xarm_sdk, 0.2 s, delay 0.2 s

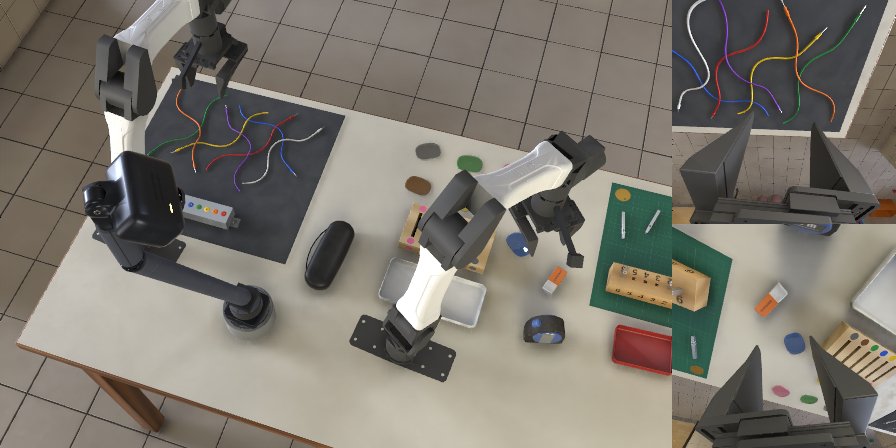R 325 -489 859, 1 0 -100, -69 72 -1, 64. L 397 297 885, 0 -1 -100, 6 100 -1, 75. Camera -430 -442 2147, 43 23 -87, 41 -91 -4
right.set_servo_cartesian([325.0, -489.2, 859.0, -179.7, 0.7, -136.1])
right.set_gripper_position(725)
left.set_servo_cartesian([396.5, 296.6, 884.9, -179.7, -0.3, 176.5])
left.set_gripper_position(850)

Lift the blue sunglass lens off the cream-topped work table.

right.set_servo_cartesian([361.1, -454.8, 829.8, -179.4, 0.5, -128.1])
